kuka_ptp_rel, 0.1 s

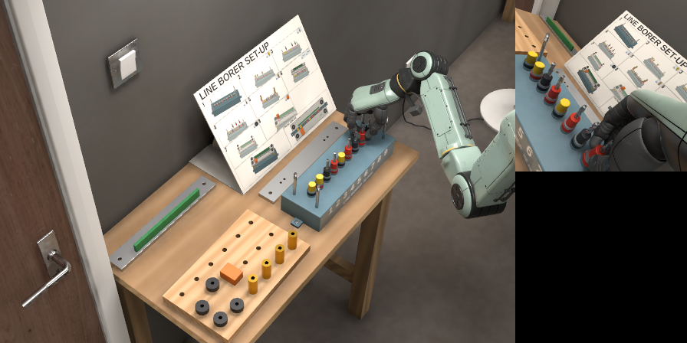R joints 49 12 98 35 -91 -58, 499 -289 103, 4 2 -100, 96 27 4, 6, tips 19 43 148, 31 69 150, 7 67 149, -14 52 68. Torso joints 721. Base. Camera 71 1035 1426, 33 -59 -73, -87 -49 0

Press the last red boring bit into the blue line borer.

PTP_REL {A1 0.21, A2 0.09, A3 -0.73, A4 0.28, A5 0.16, A6 -0.28}
GRIP(0.0)
